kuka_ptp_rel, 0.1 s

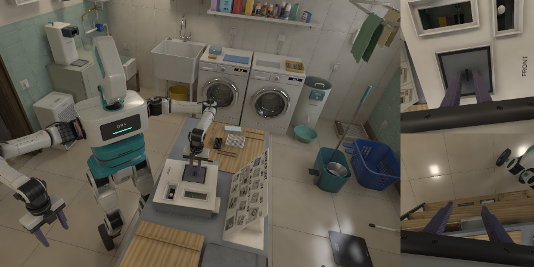R joints 130 65 -123 93 -74 93 0, 450 -411 188, 0 0 -100, -41 91 0, 71. L joints 91 57 -85 110 -87 96 10, 429 261 116, -1 0 -100, -69 -72 0, 26. Torso joints 366. Base. Camera 1150 -323 1105, -61 51 -61, 60 80 7

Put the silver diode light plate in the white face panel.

L: PTP_REL {A1 0.69, A2 0.04, A3 0.47, A4 -0.16, A5 0.69, A6 0.86, A7 -0.10}
